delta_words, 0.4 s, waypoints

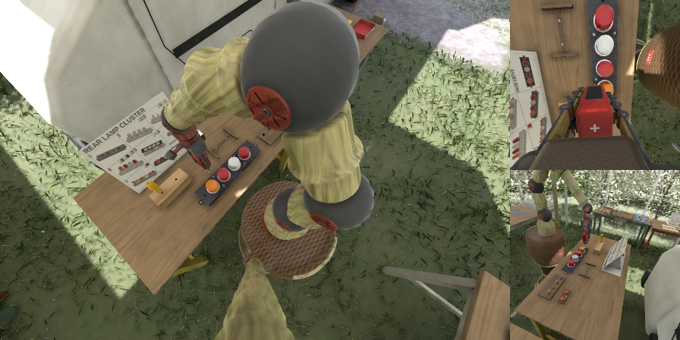R -216 681 329, 0 100 0, 77 0 -64, 41. Base. Camera 897, 0 92 39, 100 0 0

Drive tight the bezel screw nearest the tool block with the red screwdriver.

R right 3 down 22 tipright 1 close 9 B500499500
